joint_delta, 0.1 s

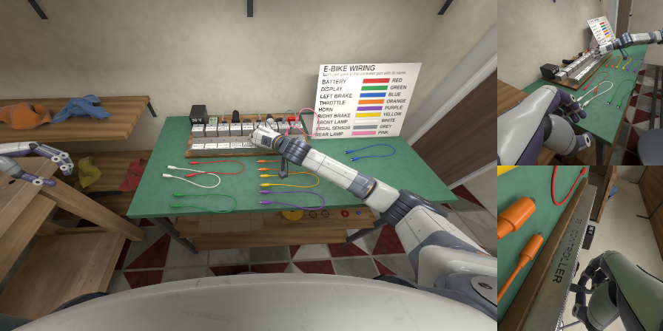R joints 42 38 -59 104 13 -30 -26, 650 -81 69, 90 -8 -43, 13 99 11, 0, tips 15 35 106, 19 56 108, 6 45 63, -11 43 56, -22 42 51. L joints 78 95 -81 83 146 -83 -49, 390 479 183, -25 -49 -84, -75 64 -15, 24, tips 15 -28 124, 21 -66 125, 4 -66 125, -12 -67 122, -27 -69 109. Torso joints 674. Base. Camera 124 -3 539, 61 -3 -79, -5 -100 0

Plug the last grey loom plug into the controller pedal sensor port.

R503503498503504496500499t505519489i504481486m500499500r500500500l500500500 L500500501501500500501499t500500500i500500499m500501500r500500500l500500500 B500500500
